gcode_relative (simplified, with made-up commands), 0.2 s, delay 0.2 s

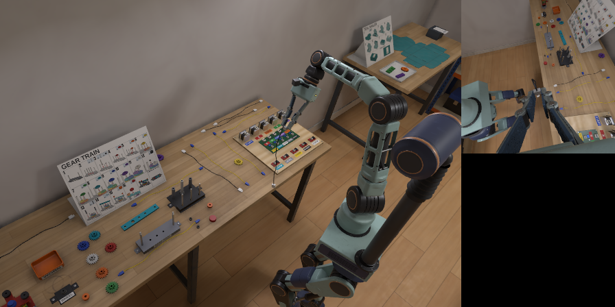R 436 -94 453, 6 51 -86, 99 -12 0, 16. Base. Camera 48 1015 1384, 35 -61 -71, -81 -58 9

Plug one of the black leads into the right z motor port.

G91 G1 X0.0 Y0.0 Z0.0 A0.0 B0.0 C0.0 S0.0
M100 (base) 14.5 -2.0 -0.9
